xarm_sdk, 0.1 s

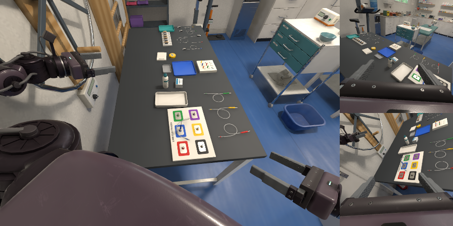R 344 -112 1081, 27 87 -42, 79 -45 -41, 110. L 384 498 1139, 91 -29 -30, -30 -95 3, 110. Camera 114 40 1455, 50 32 -80, 53 -85 0
right.set_servo_cartesian([343.9, -111.6, 1081.5, -135.7, -53.8, 22.3])
right.set_gripper_position(850)
left.set_servo_cartesian([383.9, 498.2, 1138.6, 174.1, -72.4, -11.6])
left.set_gripper_position(850)

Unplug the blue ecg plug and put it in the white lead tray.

right.set_servo_cartesian([344.3, -111.4, 1082.0, -135.7, -53.8, 22.3])
left.set_servo_cartesian([383.5, 497.9, 1138.6, 174.1, -72.4, -11.6])
left.set_gripper_position(541)
